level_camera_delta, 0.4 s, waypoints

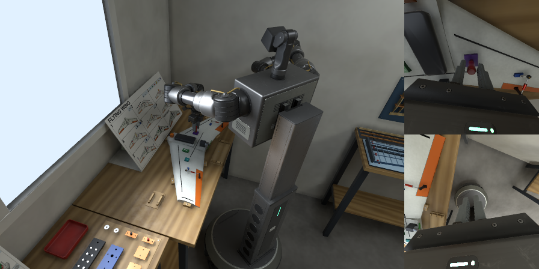R 390 945 1497, 0 100 0, 98 0 22, 12. L 5 1041 1375, 0 100 1, 59 0 81, 27. Base. Camera 1116, 3 62 78, 100 -4 0

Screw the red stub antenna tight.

R500500500 L500501500500399499500
